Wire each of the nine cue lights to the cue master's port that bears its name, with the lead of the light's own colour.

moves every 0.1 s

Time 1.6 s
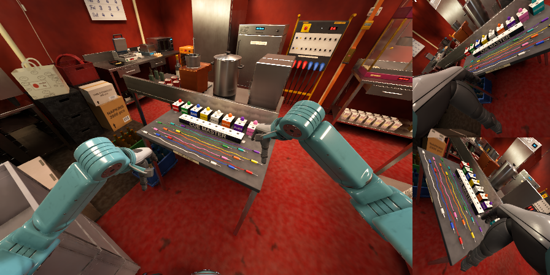C540 R550591344500600500499500600096t515488623i521606624m504606625e602580284 L450602326500600500501500400096t515512623i521394624m504394625e401595267 E499541

B507507495
B512513491
B518518487
B523522483
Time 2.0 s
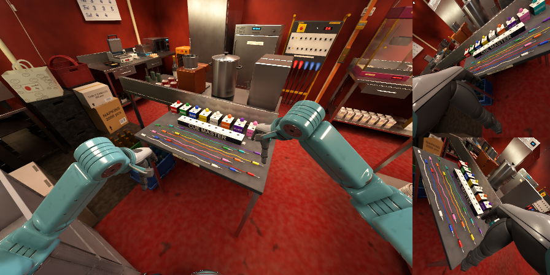C540 R550591344500600500499500600096t515488623i521606624m504606625e603580283 L450602326500600500502500400096t515512623i521394624m504394625e402595265 E499541

B527527480
B531531477
B535535474
B539538471
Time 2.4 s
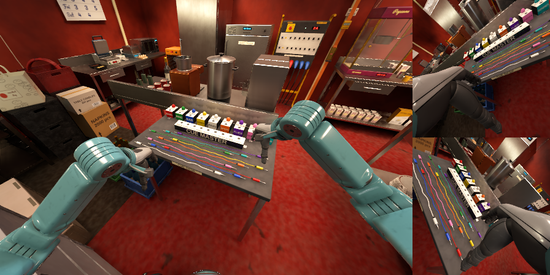C540 R550591344500600500499500600096t515488623i521606624m504606625e603580283 L450602326500600500502500400096t515512623i521394624m504394625e403595264 E499541

B542541469
B544543467
B546545465
B548546464
